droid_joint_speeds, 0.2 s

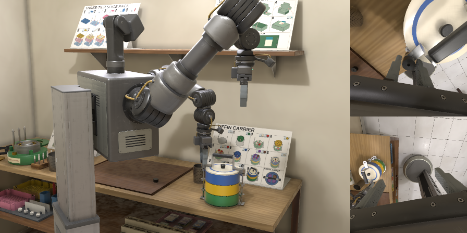R joints 151 35 -121 118 -74 46 -154, 414 -263 515, 0 0 -100, -64 -77 0, 110. L joints 96 15 -111 100 -70 2 157, 500 115 184, 0 0 -100, -30 -95 0, 31. Torso joints 814. Camera -431 -1314 715, 47 86 -19, 88 -48 0

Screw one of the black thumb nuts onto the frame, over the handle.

[0.00, 0.00, 0.00, 0.00, 0.00, 0.00, 0.00, 0.00, 0.00, 0.00, 0.00, 0.00, 0.00, 0.00, 0.00, 0.99, 0.000]
